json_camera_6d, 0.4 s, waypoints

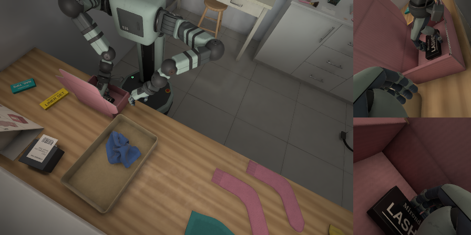R -412 -108 1020, -11 44 89, -45 78 -44, 46, tips 12 10 105, 18 69 105, 3 69 105, -10 69 102. L -193 -89 918, -12 45 89, 98 -9 17, 44, tips 12 -11 104, 18 -67 105, 3 -67 105, -10 -68 102. Base. Camera 1664, 11 -44 -89
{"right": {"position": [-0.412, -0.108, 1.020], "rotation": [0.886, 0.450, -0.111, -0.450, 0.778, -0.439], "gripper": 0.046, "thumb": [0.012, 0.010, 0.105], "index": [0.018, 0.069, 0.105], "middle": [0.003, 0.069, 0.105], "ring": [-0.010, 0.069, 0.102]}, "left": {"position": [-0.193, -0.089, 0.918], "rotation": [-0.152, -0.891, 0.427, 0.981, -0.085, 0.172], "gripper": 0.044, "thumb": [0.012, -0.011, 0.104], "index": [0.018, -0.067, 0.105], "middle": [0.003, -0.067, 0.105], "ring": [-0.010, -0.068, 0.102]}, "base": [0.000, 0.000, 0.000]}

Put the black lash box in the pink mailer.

{"right": {"position": [-0.412, -0.104, 1.027], "rotation": [0.886, 0.450, -0.111, -0.449, 0.777, -0.440], "gripper": 0.044, "thumb": [0.012, 0.008, 0.104], "index": [0.018, 0.069, 0.105], "middle": [0.003, 0.069, 0.105], "ring": [-0.010, 0.070, 0.102]}, "left": {"position": [-0.193, -0.090, 0.918], "rotation": [-0.153, -0.891, 0.428, 0.981, -0.086, 0.172], "gripper": 0.044, "thumb": [0.012, -0.011, 0.104], "index": [0.017, -0.067, 0.105], "middle": [0.003, -0.067, 0.105], "ring": [-0.010, -0.069, 0.102]}, "base": [0.000, 0.000, 0.000]}
